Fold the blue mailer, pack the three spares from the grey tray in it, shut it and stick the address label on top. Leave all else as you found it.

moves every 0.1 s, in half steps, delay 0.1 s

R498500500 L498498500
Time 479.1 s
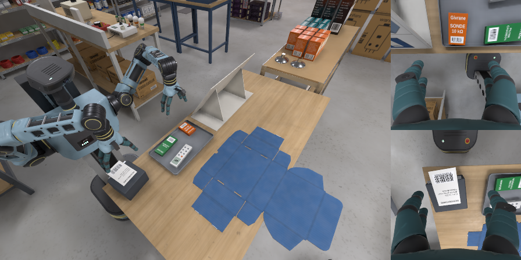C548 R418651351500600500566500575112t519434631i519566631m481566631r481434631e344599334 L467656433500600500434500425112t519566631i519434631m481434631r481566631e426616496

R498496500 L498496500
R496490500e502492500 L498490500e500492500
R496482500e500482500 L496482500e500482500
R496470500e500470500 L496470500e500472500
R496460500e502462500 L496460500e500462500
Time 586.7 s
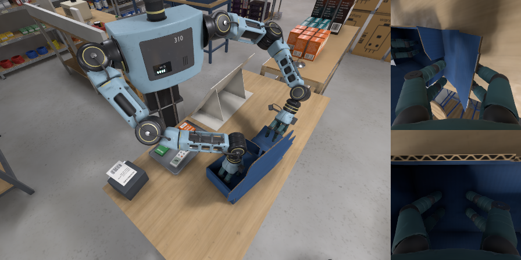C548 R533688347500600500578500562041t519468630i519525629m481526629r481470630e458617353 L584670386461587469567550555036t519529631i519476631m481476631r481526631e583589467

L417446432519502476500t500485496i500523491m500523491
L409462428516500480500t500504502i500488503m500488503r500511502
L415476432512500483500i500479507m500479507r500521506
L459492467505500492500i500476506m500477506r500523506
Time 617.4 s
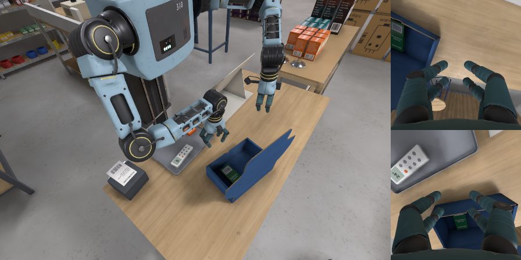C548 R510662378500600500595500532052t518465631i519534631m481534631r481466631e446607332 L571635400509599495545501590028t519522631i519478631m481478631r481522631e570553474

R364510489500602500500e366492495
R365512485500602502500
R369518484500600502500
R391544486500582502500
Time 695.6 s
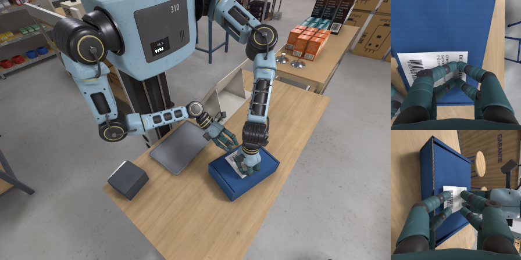C548 R532659365568562461536426443016t518484631i519516631m481516631r481484631e425613358 L546670343502600497553497415000t519508628i519496628m481494628r481505628e556571406

R458468493484512502500t500479500i500521500m500521500r500479500 Lt500501501i500499500m500502500r500499500
R427448484475518503500t500469500i500532500m500532500r500469500 Lm500501500r500500501
R406446457478512502500i500526500
R397458430484500500500 L497512506
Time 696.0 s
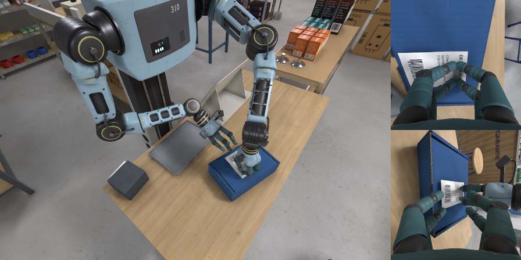C548 R525654363565560453534422448061t518460631i519538632m481538632r481463632e418612358 L546670343502600497553497415000t519508628i519495628m481494628r481506628e555571406

R395470410492490501500m500507499 L498498504t500504501i500497501m500497501r500503501
R394476400496484500500r500497500 L495482508t500510502i500489502m500489502r500511502
R395476398496482500500 L490472519t500513502i500484502m500485502r500515502
R403478411498482500500 L480466534i500486502m500487502e530466515
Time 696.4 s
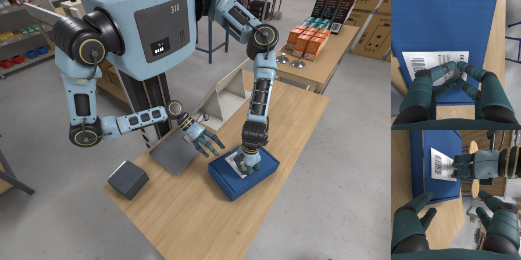C548 R509649349567558454537420453080t518452631i519548631m481548631r481452631e400603342 L545669344502600498553497415009t519514630i519489629m481489630r481511630e557569407

R432484442 L470472553502500502500t500506501r500508501e534466522
R465490472498494500500 L463484562
L465502559
L474516549
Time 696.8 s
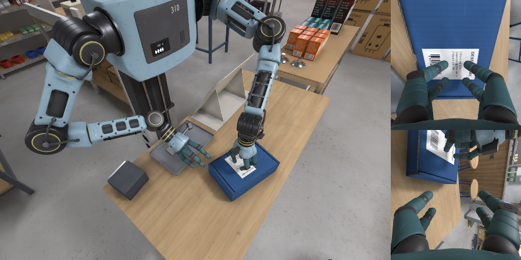C548 R498647339571557458539419456081t518452631i519548631m481549631r481451631e392593333 L540665351501600498553498415027t519522631i519478631m481479631r481521631e562565411

L482528532
L490532517
L495532508502500500500
L498526504
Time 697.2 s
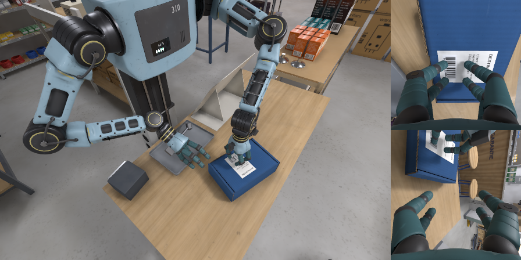C548 R498646339570557458540419456081t518452631i519548631m481549631r481451631e392593333 L538669356501600499553498415028t519522631i519478631m481478631r481521631e562567412

L498518504
hold
Lr500502500
hold
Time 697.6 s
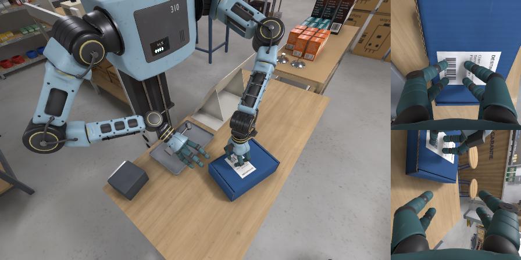C548 R498646339570557458539419456081t518452631i519548631m481549631r481451631e392593333 L538670356502600498553498415027t519522631i519478631m481479631r481521631e562568411

Lr500502501
hold
hold
Lt500501501m500498500
R500500502 Li500499501m500498501
Lr500503502
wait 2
